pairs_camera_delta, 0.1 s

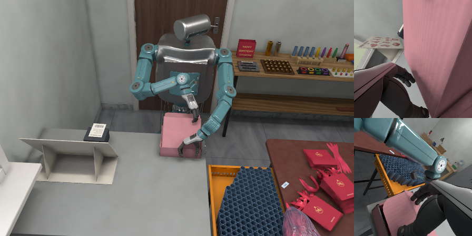R 84 -11 1702, -5 77 64, 43 59 -68, 65, tips 15 7 124, 21 87 125, 4 87 125. L 67 199 1635, -6 89 45, 100 4 5, 65, tips 15 -7 124, 21 -87 125, 4 -87 125. Base. Camera 2041, 5 -76 -64

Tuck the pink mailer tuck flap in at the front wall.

R: position x=+0 y=+0 z=+0 thumb thumb_x=+0 thumb_y=+0 thumb_z=+1 index index_x=+0 index_y=-1 index_z=+0 middle middle_x=+0 middle_y=+0 middle_z=+0 | L: position x=-1 y=-1 z=+5 rotation rx=+0.0 ry=-0.2 rz=+0.0 grip=-1 thumb thumb_x=+0 thumb_y=+0 thumb_z=+0 index index_x=+0 index_y=+0 index_z=+0 middle middle_x=-1 middle_y=+0 middle_z=+0 | base forward=+0 left=+0 turn_left=+0.0
